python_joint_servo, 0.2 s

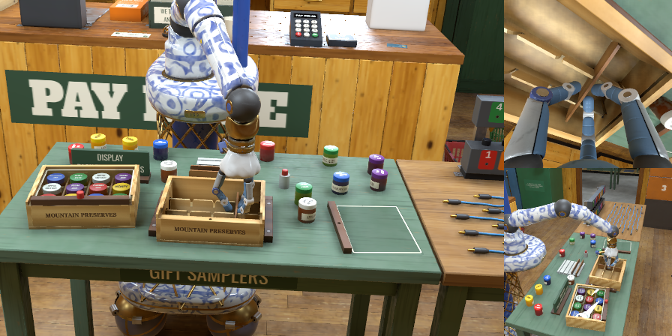R joints -7 66 21 64 -24 55 -59, 627 180 44, 0 -1 -100, 0 100 -1, 16, tips 0 -21 146, 12 8 145, -12 8 144. Torso joints 590. Base. Camera 1914 210 760, -90 0 -43, -2 100 4
arm.servo_j([-0.128, 1.149, 0.360, 1.112, -0.418, 0.956, -1.037])
arm.gripper.move(0.016)
arm.move_thumb(0.000, -0.021, 0.146)
arm.move_index(0.012, 0.008, 0.145)
arm.move_middle(-0.012, 0.008, 0.144)
torso.move(0.590)
base.move(0.000, 0.000, 0.000)

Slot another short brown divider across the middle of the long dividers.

arm.servo_j([-0.127, 1.141, 0.361, 1.116, -0.416, 0.961, -1.036])
arm.gripper.move(0.027)
arm.move_thumb(0.000, -0.019, 0.147)
arm.move_index(0.019, 0.011, 0.148)
arm.move_middle(-0.021, 0.011, 0.147)
